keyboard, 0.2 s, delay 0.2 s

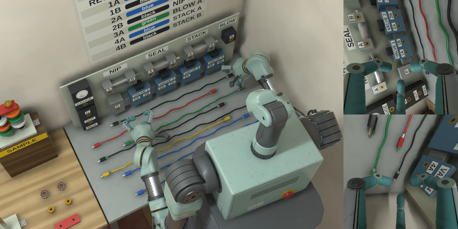R 253 1666 1190, -29 86 41, -32 -49 81, 41, tips 0 -29 132, 25 14 132, -24 14 132. L -132 1612 941, -12 38 92, 39 87 -30, 41, tips 0 29 133, 25 -14 133, -25 -14 133. Base. Camera 1761, -1 86 51, 100 1 0

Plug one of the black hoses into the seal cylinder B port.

R> f16 w18 k3 q1 l3
